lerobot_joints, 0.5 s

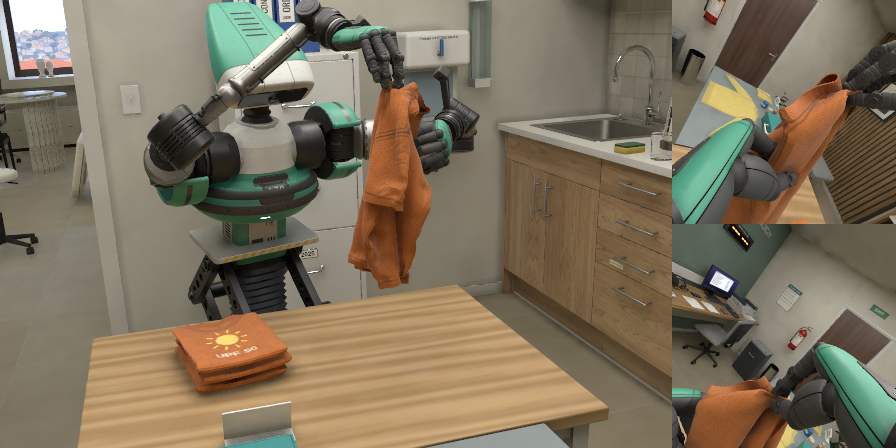R joints 115 15 -58 89 -134 89 -129, 560 39 531, 52 11 -85, 83 18 53, 0, tips 15 35 125, 22 48 125, 9 51 127, -13 47 121, -27 49 110. L joints 96 61 -72 105 127 -34 48, 533 59 402, -17 -95 -26, -98 18 1, 0, tips 15 -38 125, 21 -50 126, 8 -48 126, -12 -47 122, -28 -49 110. Torso joints 229. Base. Camera 1564 -676 641, -83 48 -28, 51 86 -4
{"right_j1.pos": 115.0, "right_j2.pos": 15.4, "right_j3.pos": -58.1, "right_j4.pos": 88.9, "right_j5.pos": -133.5, "right_j6.pos": 88.6, "right_j7.pos": -128.7, "right_grip.pos": 0, "right_thumb_x.pos": 15.1, "right_thumb_y.pos": 35.1, "right_thumb_z.pos": 124.7, "right_index_x.pos": 21.8, "right_index_y.pos": 47.8, "right_index_z.pos": 124.9, "right_middle_x.pos": 8.9, "right_middle_y.pos": 51.3, "right_middle_z.pos": 127.1, "right_ring_x.pos": -12.5, "right_ring_y.pos": 47.2, "right_ring_z.pos": 121.2, "right_little_x.pos": -27.1, "right_little_y.pos": 49.3, "right_little_z.pos": 109.6, "left_j1.pos": 96.3, "left_j2.pos": 61.2, "left_j3.pos": -72.4, "left_j4.pos": 104.7, "left_j5.pos": 127.5, "left_j6.pos": -33.6, "left_j7.pos": 47.6, "left_grip.pos": 0, "left_thumb_x.pos": 15.4, "left_thumb_y.pos": -38.0, "left_thumb_z.pos": 125.1, "left_index_x.pos": 21.2, "left_index_y.pos": -50.1, "left_index_z.pos": 125.6, "left_middle_x.pos": 7.5, "left_middle_y.pos": -48.3, "left_middle_z.pos": 126.4, "left_ring_x.pos": -12.4, "left_ring_y.pos": -47.0, "left_ring_z.pos": 121.9, "left_little_x.pos": -27.8, "left_little_y.pos": -48.6, "left_little_z.pos": 109.5, "t1.pos": 229.2, "forward.pos": 0.0, "left.pos": 0.0, "turn_left.pos": 0.0}

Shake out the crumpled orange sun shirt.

{"right_j1.pos": 114.5, "right_j2.pos": 16.1, "right_j3.pos": -57.4, "right_j4.pos": 89.2, "right_j5.pos": -132.8, "right_j6.pos": 88.2, "right_j7.pos": -128.6, "right_grip.pos": 0, "right_thumb_x.pos": 19.6, "right_thumb_y.pos": 70.7, "right_thumb_z.pos": 107.5, "right_index_x.pos": 18.7, "right_index_y.pos": 30.2, "right_index_z.pos": 116.3, "right_middle_x.pos": 5.5, "right_middle_y.pos": 38.8, "right_middle_z.pos": 119.9, "right_ring_x.pos": -12.5, "right_ring_y.pos": 47.8, "right_ring_z.pos": 121.1, "right_little_x.pos": -27.0, "right_little_y.pos": 49.2, "right_little_z.pos": 109.6, "left_j1.pos": 97.3, "left_j2.pos": 61.4, "left_j3.pos": -72.8, "left_j4.pos": 104.5, "left_j5.pos": 126.3, "left_j6.pos": -34.2, "left_j7.pos": 48.4, "left_grip.pos": 0, "left_thumb_x.pos": 19.5, "left_thumb_y.pos": -74.2, "left_thumb_z.pos": 106.4, "left_index_x.pos": 18.9, "left_index_y.pos": -29.0, "left_index_z.pos": 115.7, "left_middle_x.pos": 4.8, "left_middle_y.pos": -37.1, "left_middle_z.pos": 120.2, "left_ring_x.pos": -12.4, "left_ring_y.pos": -47.7, "left_ring_z.pos": 121.9, "left_little_x.pos": -27.8, "left_little_y.pos": -49.5, "left_little_z.pos": 109.5, "t1.pos": 229.3, "forward.pos": 0.0, "left.pos": 0.0, "turn_left.pos": 0.0}
